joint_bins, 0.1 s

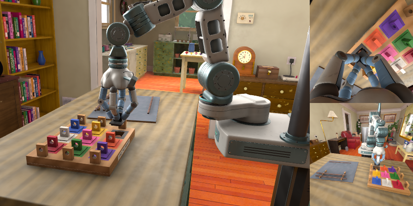R joints -36 18 8 116 0 56 17, 507 204 103, 0 0 -100, 100 3 0, 22, tips 0 -20 157, 10 0 156, 0 21 157, -9 0 157. Torso joints 585. Base. Camera 230 978 396, 19 -94 -29, -98 -21 4

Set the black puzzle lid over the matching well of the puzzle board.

128 128 130 130 128 124 128 10 128 128 128 128 128 128 128 128 128 128 128 128 128 128 128 128
